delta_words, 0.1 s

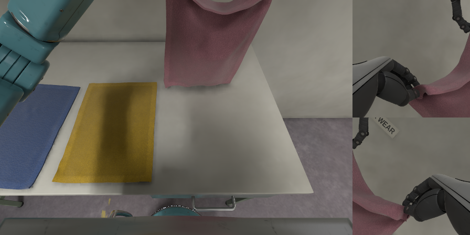R 224 141 466, -12 86 49, -23 -51 83, 0, tips 16 44 123, 24 54 125, 4 54 124. L 3 141 467, 16 86 48, -27 51 -82, 0, tips 15 -41 123, 25 -55 125, 5 -57 126. Base. Head 0 57. Camera 1328, 0 84 54, 100 0 0

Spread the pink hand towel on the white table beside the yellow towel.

R up 21t503526487i495481491m501491495 L up 22 tipaway 0 close 1t504472486i495518491m499512494
